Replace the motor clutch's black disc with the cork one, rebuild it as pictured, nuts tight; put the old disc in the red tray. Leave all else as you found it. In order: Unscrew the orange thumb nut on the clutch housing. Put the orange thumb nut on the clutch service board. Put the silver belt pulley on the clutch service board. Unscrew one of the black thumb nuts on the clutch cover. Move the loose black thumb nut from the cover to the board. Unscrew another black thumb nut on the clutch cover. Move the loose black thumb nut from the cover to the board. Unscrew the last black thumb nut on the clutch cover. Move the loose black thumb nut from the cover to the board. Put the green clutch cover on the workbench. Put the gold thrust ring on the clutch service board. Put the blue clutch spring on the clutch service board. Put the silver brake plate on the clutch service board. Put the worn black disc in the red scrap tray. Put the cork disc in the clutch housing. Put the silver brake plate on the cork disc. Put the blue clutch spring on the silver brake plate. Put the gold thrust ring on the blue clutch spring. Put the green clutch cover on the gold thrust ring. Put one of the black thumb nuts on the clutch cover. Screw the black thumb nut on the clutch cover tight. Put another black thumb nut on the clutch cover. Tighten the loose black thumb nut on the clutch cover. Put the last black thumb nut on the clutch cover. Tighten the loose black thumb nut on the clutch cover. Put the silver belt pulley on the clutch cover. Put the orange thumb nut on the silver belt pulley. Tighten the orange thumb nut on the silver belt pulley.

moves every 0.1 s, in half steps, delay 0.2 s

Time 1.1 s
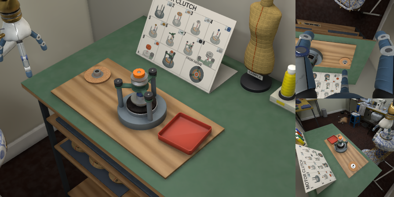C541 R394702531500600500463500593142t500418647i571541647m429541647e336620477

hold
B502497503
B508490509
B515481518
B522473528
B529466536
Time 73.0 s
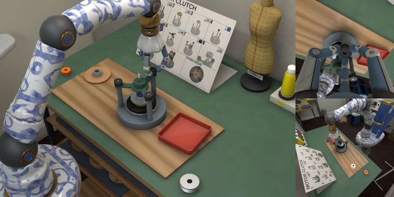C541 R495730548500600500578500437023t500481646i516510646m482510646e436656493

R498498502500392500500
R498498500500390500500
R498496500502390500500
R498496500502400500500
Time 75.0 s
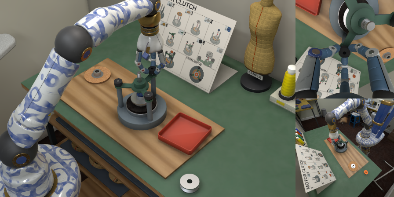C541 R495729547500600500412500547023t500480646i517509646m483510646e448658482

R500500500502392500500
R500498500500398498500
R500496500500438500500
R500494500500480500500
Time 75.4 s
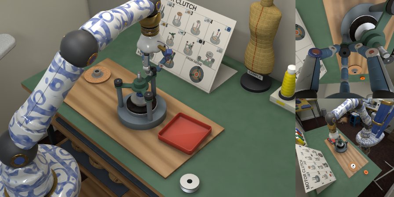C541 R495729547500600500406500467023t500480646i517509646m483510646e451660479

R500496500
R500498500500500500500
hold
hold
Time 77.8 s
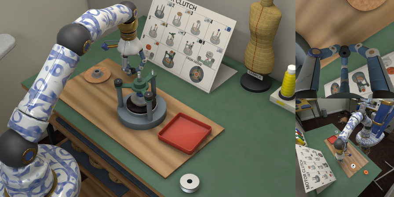C541 R474760581500600499550501587023t500480646i517509646m483510646e441674511

hold
R500502500
hold
hold
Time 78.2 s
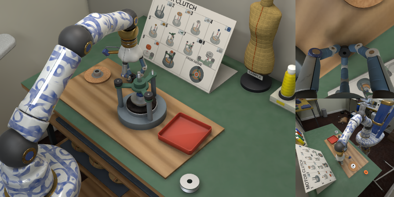C541 R474763581500600500551501586023t500480646i517509646m483510646e441675512

R500498500t500509496i489494495m510494495
Rt500503499i496498499m504498499
Rt500499500i501500500m499500500
Rt500499500i501500500m499501500
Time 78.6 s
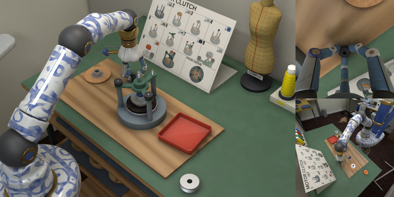C541 R474763581500600500551501586024t500480646i517509647m482510646e441675512

Rt500498500i501501500m499501500
Rt500498500i502501500m498501500
Rt500495500i505503500m496502500
R500498500i504503499
R500484500
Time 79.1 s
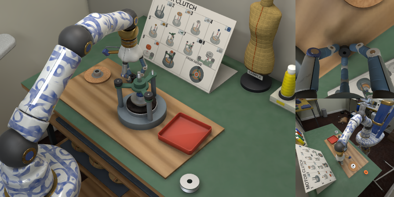C541 R474763581500600500551501586031t500476647i520511647m479511646e441675512

R500466500m499501500
R500444498500520500500i501501500
R500424496500546500500
R499414492500568500500
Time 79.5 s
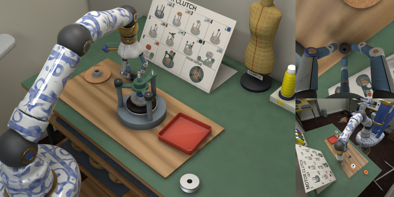C541 R474755581500600500556500583037t500473647i523513646m477513646e440672511

R497410486500582500500
R496412478500590500500
R495416467498598500500
R490426453498604502500
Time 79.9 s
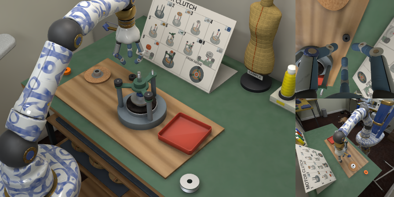C541 R474736578500600501593500537038t500473647i523514646m477513646e434665507

R488438439500606502500
R487456424500608500500
R486474416498610500500
R484486412498608502500
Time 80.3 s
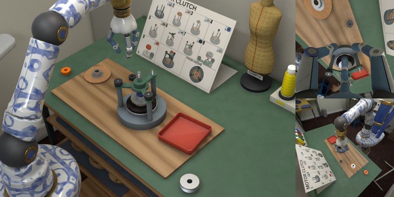C541 R471723565500600501591500458038t500473647i523514646m477513646e426654497

R484494410498604502500
R486500412498596500500
R486502416498590500500
R488506435498582502500
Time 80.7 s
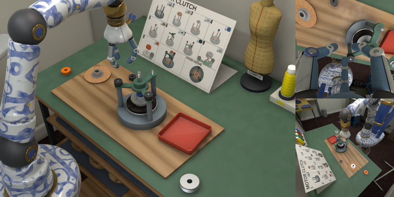C541 R468721545500600501534501406038t500473647i523514646m477513646e416644483

R492512457498572502500
R496510480498546500500
R499502494
R500500498
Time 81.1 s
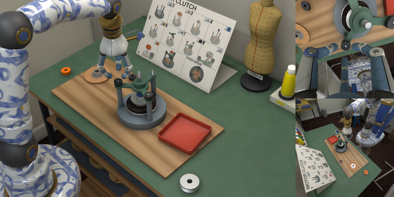C541 R466723535500600500482500402038t500473647i523514646m477513646e412642476

hold
R500500500500502500500
R500506502500516500500
R500516500500532500500
R502524500500538500500
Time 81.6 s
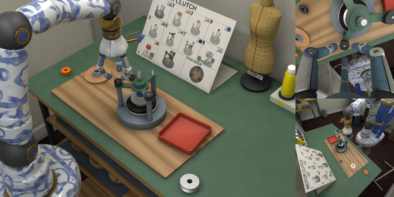C541 R466723535500600500479500402038t500473647i523514646m477513646e412642476

R502528500500534500500
R500526500500522500500
R500520500t500502500i499500500m501499500
R500512500t500505500i496498500m504498500
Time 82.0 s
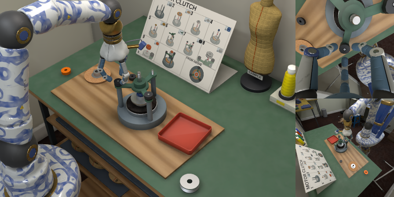C541 R466729535500600500455500411038t500473647i523514646m477513646e413642478

R500504500500500500500t500505500
Rt500505500i497498500m504498500
Rt500505500i496498500m504498500
Rt500501500i497498500m504498500
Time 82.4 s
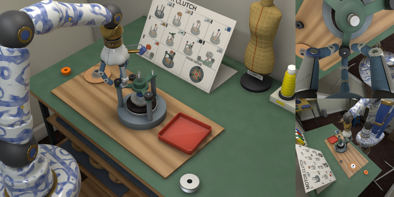C541 R466731535500600500453500412030t500478647i520512646m480511647e413642478

Ri496498501m500500499
Rt500502499i499499500m502498499
Rt500508497i494496497m508495496
Rt500512495i489494494m514492494
hold
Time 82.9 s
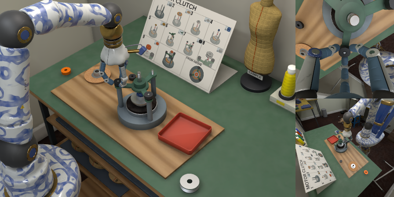C541 R466731535500600500453500412024t500480647i517510646m482511646e413642478

hold
R500498500500454500500t500510496m512493495
R500498500500408500500
R500498500500394500500i489493494m513493494
R500498500500392500500t500512495i488492493m515492492
R500498498500392500500t500513494i486491492m516491491
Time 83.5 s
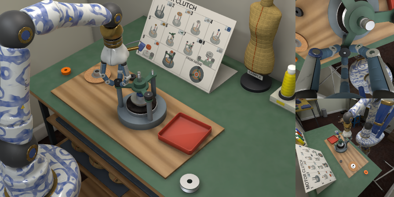C541 R466731535500600500496500400024t500480646i517511646m482510647e414642478

R500498498500392500500i486490492m517490491
R500498498500392500500t500514494
R500498500500390500500
R500498500500392500500
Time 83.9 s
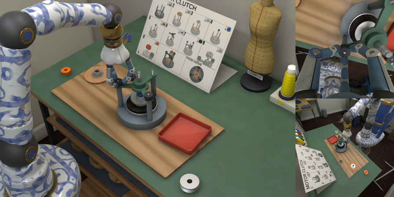C541 R466731535500600500578500438023t500480646i517510646m483510646e415642477

R500498498500392500500
R500498498500392500500
R500498500500392500500
R502498500500392500500
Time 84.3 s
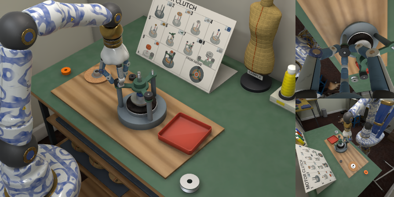C541 R466731535500600500600500506023t500481647i517510646m483510646e416642476

R502498498500392500500
R500498500500392500500
R500498500500390500500
R502498500500392500500
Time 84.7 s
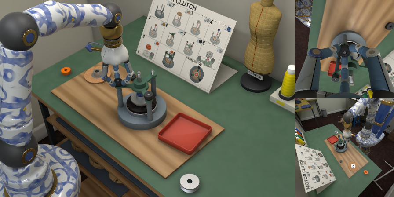C541 R466731535500600500563500577023t500480647i517510646m483510646e417642475

R502498500500392500500
R502498500500392500500
R500498500500392500500
R500498500500392500500
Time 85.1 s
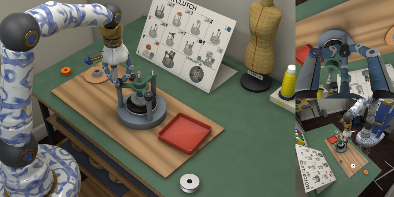C541 R466731535500600500485500599023t500480647i517509646m483510646e418642475

R502498500500392500500
R500498500502392500500
R500498500502392500500t500513494i484491491m515490492
R500498500500390500500
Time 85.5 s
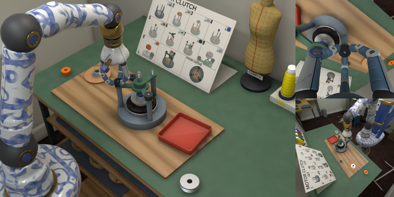C541 R466731535500600500417500556023t500481647i517510646m483510646e419642474

R500498500500392498500t500510496i488493494m512493494
R500498500500392498500t500503499i496497498m504498498
R500498500500400500500t500499500i501500500m500501500
R500500500500440500500t500499500i502500500m499501500
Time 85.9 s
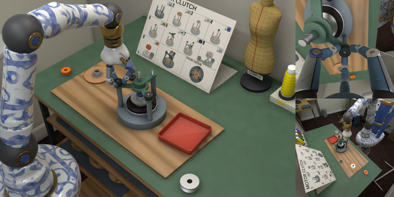C541 R466730535500600500403500476024t500481647i517510646m482510647e420642473

R500500500500490500500t500498500i502500500m499501500
R500500500500544500500t500498500i502501500m499501500
R500500500500588500500t500494500i504502500m496503500
R500498500500606500500i504503500m496502500
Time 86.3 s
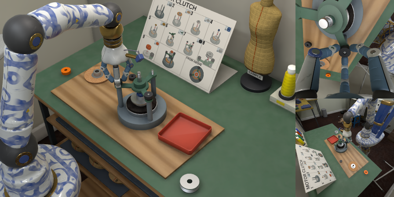C541 R466730535500600500414500449028t500478647i519511646m481511647e420642473

R500500500500608500500i503502500
R500500500500608502500
R500500500500608502500
R500500500500608500500
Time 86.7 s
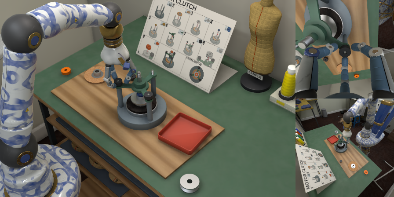C541 R466730535500600500403500526038t500473647i523513646m477514647e419642474

R500500500500608500500
R500500500500608500500
R500500500500608500500
R500500500500608500500
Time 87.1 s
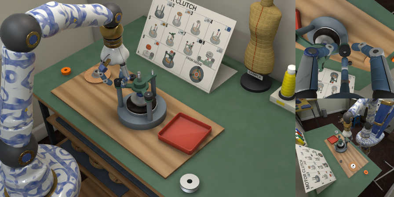C541 R466730535500600500454500589038t500473647i523514646m477514647e418642474

R500498500500606502500
R500498500500608502500
R500500500500608500500
R500500500500608500500
